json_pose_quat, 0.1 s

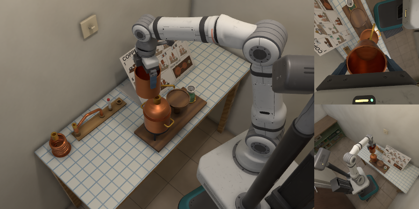R 465 245 407, 0 1 -100, -99 13 0, 100. Base. Camera -214 616 1258, 51 -31 -80, -52 -85 0
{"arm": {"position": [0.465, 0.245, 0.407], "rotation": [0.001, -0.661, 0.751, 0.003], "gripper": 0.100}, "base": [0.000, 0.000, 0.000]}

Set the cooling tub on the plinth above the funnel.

{"arm": {"position": [0.470, 0.205, 0.404], "rotation": [-0.002, -0.721, 0.693, -0.003], "gripper": 0.092}}
